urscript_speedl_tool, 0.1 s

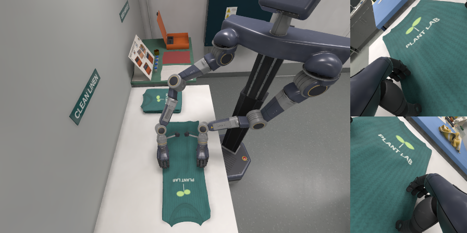R -105 1012 433, 0 100 -2, 9 -2 -100, 66, tips 15 7 124, 21 88 126, 4 87 125, -12 88 121, -27 88 109. L 109 1012 433, 0 100 -3, 9 3 100, 65, tips 15 -7 124, 21 -87 125, 3 -87 125, -13 -88 122, -27 -86 110. Base. Camera 1030, -4 78 62, 100 5 0

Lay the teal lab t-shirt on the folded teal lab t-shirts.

speedl(in_tool([0.000, 0.000, 0.000, 0.00, 0.00, 0.00]), a=5) # right
rq_move(81) # right
set_thumb([-0.006, 0.018, 0.000]) # right
set_index([0.000, 0.000, 0.000]) # right
set_middle([-0.010, -0.006, -0.010]) # right
set_ring([0.000, 0.000, 0.000]) # right
set_little([0.000, 0.000, 0.000]) # right
speedl(in_tool([0.000, 0.000, 0.000, 0.00, 0.00, 0.00]), a=5) # left
rq_move(81) # left
set_thumb([0.000, 0.000, 0.000]) # left
set_index([0.000, 0.015, 0.000]) # left
set_middle([-0.002, 0.014, -0.001]) # left
set_ring([-0.002, 0.012, 0.002]) # left
set_little([0.000, 0.000, 0.000]) # left
set_base([0.000, 0.000, 0.00])
